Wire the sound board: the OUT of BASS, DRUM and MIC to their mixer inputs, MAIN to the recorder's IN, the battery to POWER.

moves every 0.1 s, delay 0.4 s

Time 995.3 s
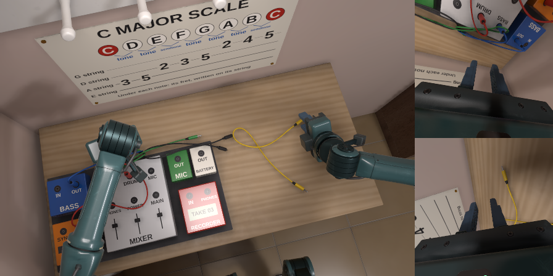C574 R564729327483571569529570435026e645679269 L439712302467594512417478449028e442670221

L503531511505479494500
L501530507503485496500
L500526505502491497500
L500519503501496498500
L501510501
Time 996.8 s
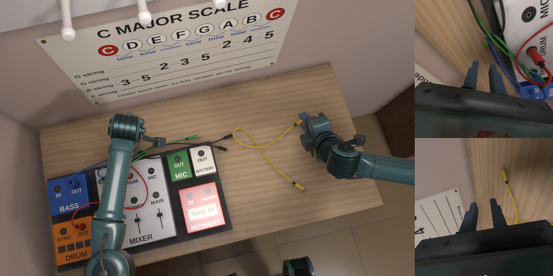C574 R564729327483571569529570435026e645679269 L440743312477597510458500409022e451686232

L505514498
L508509497
L509505495
L508502495
L505501497
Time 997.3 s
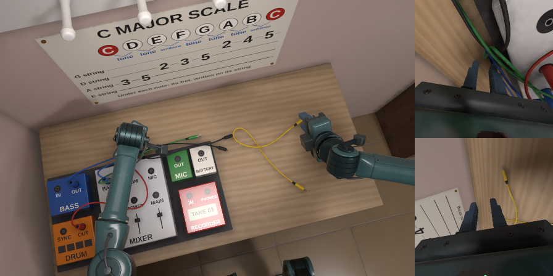C574 R564729327483571569529570435026e645678269 L440754312477597512456500410022e451690231

L502501499
hold
hold
hold
L500500500500500500478
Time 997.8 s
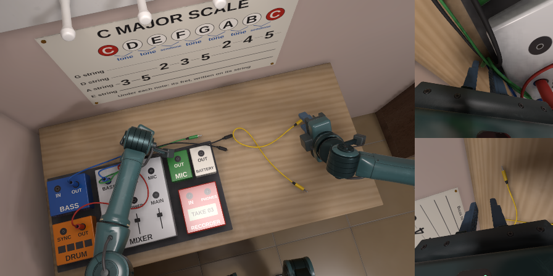C574 R564729327483571569529570435026e645678269 L444756310476596512456500410022e450691230

hold
hold
hold
hold
hold
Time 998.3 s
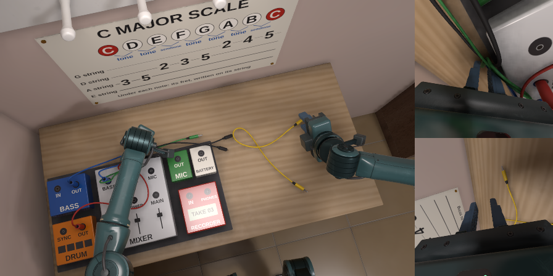C574 R564729327483571569529570435026e645678269 L444757310477596512456500410012e450691230

hold
hold
hold
hold
hold
